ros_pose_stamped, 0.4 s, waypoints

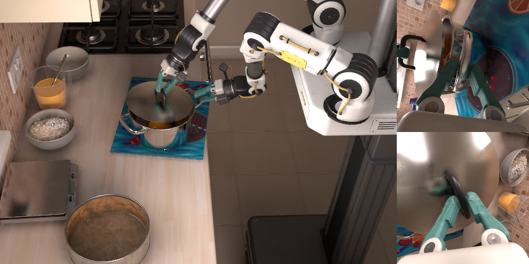R 574 -44 186, 49 19 -85, 80 29 53, 9. L 452 -105 100, 94 -6 -34, -35 -19 -92, 15. Camera 545 1319 1280, -5 -73 -69, -100 4 2
right_pose: {position: {x: 0.5743, y: -0.0445, z: 0.1859}, orientation: {x: 0.551, y: 0.788, z: 0.226, w: 0.155}}
right_gripper: {position: 0.0088}
left_pose: {position: {x: 0.4524, y: -0.1054, z: 0.1000}, orientation: {x: -0.620, y: 0.536, z: -0.458, w: 0.346}}
left_gripper: {position: 0.0152}

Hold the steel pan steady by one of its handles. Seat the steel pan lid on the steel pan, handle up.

right_pose: {position: {x: 0.5667, y: -0.0480, z: 0.1738}, orientation: {x: 0.551, y: 0.788, z: 0.226, w: 0.156}}
right_gripper: {position: 0.0000}
left_pose: {position: {x: 0.4529, y: -0.1052, z: 0.1001}, orientation: {x: -0.620, y: 0.535, z: -0.458, w: 0.345}}
left_gripper: {position: 0.0095}
